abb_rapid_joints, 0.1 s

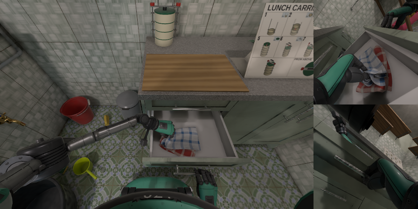R joints -22 37 -55 83 -118 -82 145, 215 -197 644, 84 0 -54, 54 0 84, 0, tips 14 45 122, 21 51 125, 4 47 123, -13 48 122, -28 59 110. L joints 43 24 -73 81 88 -40 -68, 387 -73 663, 3 -23 -97, 10 97 -23, 0, tips 15 -40 126, 16 -55 126, 6 -45 63, -10 -43 56, -22 -42 51. Torso joints 244. Base. Head 0 45. Camera 135 1 1288, 61 0 -79, 0 -100 0
T_ROB_R: MoveAbsJ [-22.4,37.3,-54.8,83.1,-118.1,-81.9,145.0], vmax, fine, tool0;
T_ROB_R: g_MoveTo 0.0;
T_ROB_R: Set_thumb [14.4,44.7,122.2];
T_ROB_R: Set_index [21.0,51.4,125.4];
T_ROB_R: Set_middle [3.9,46.6,122.7];
T_ROB_R: Set_ring [-13.0,48.0,122.3];
T_ROB_R: Set_little [-27.6,59.5,109.9];
T_ROB_L: MoveAbsJ [42.6,24.3,-73.2,80.6,88.4,-39.9,-67.8], vmax, fine, tool0;
T_ROB_L: g_MoveTo 0.0;
T_ROB_L: Set_thumb [15.0,-40.3,126.0];
T_ROB_L: Set_index [16.1,-54.6,126.4];
T_ROB_L: Set_middle [6.2,-44.8,62.7];
T_ROB_L: Set_ring [-10.4,-42.5,56.1];
T_ROB_L: Set_little [-22.0,-41.9,50.9];
Set_torso [243.6];
Set_base [0.0,0.0,0.0];
Set_head [0.0,45.0];

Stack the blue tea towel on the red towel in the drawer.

T_ROB_R: MoveAbsJ [-22.4,37.5,-54.8,83.0,-118.1,-82.2,145.2], vmax, fine, tool0;
T_ROB_R: Set_thumb [14.6,72.7,107.2];
T_ROB_R: Set_index [18.7,25.9,111.6];
T_ROB_R: Set_middle [4.5,43.5,120.9];
T_ROB_R: Set_ring [-12.4,45.5,121.0];
T_ROB_R: Set_little [-27.8,58.2,109.4];
T_ROB_L: MoveAbsJ [42.8,24.1,-72.9,79.8,89.1,-40.5,-70.0], vmax, fine, tool0;
T_ROB_L: Set_thumb [17.3,-65.2,116.5];
T_ROB_L: Set_index [21.0,-29.8,115.5];
T_ROB_L: Set_middle [6.2,-44.8,62.6];
T_ROB_L: Set_ring [-10.5,-42.1,56.2];
T_ROB_L: Set_little [-21.4,-41.5,51.3];
Set_base [0.0,-0.1,0.0];
